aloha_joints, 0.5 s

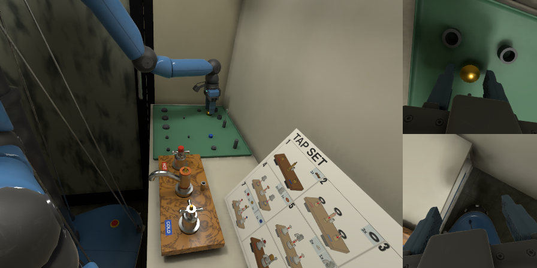R joints 43 -5 121 0 -102 0, 344 -463 132, 18 -16 -97, -68 -73 0, 94. L joints 26 26 64 1 -86 -9, 556 443 36, 7 2 -100, 28 -96 0, 46. Torso joints 792. Base. Camera 433 -507 511, 8 83 -56, 99 -2 11
[0.451, 0.459, 1.110, 0.012, -1.495, -0.165, 0.49, 0.757, -0.087, 2.117, 0.007, -1.780, -0.008, 1.00, 0.792, 0.000, 0.000, 0.000]

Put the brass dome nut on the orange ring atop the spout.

[0.450, 0.464, 1.047, 0.014, -1.429, -0.159, 0.24, 0.758, -0.088, 2.118, 0.007, -1.780, -0.008, 1.00, 0.792, 0.000, 0.000, 0.000]
